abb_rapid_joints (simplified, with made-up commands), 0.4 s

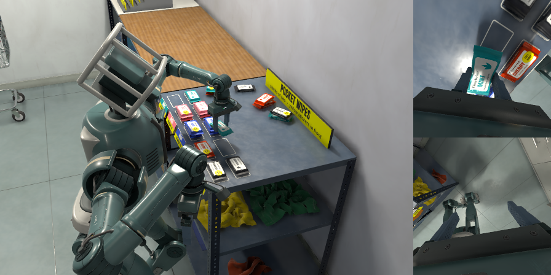R joints 145 80 -107 126 -59 114 -124, 279 -333 249, -1 0 -100, -9 -100 0, 110. L joints 95 88 -93 123 -89 91 -18, 340 382 71, 1 -1 -100, -79 -61 0, 44. Torso joints 346. Base. Camera 355 -1083 1065, -4 81 -58, 100 6 1
T_ROB_R: MoveAbsJ [144.7,80.2,-106.8,125.7,-59.0,114.3,-123.6], v10, fine, tool0;
T_ROB_R: g_MoveTo 110.0;
T_ROB_L: MoveAbsJ [95.0,88.1,-93.4,122.8,-88.9,90.6,-17.6], v10, fine, tool0;
T_ROB_L: g_MoveTo 43.6;
Set_torso [345.6];
Set_base [0.0,0.0,0.0];

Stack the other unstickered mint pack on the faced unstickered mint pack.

T_ROB_R: MoveAbsJ [144.9,80.2,-107.2,125.8,-59.0,114.2,-123.6], v10, fine, tool0;
T_ROB_L: MoveAbsJ [100.8,103.8,-97.2,116.0,-90.3,93.5,-44.6], v300, fine, tool0;
T_ROB_L: g_MoveTo 43.2;
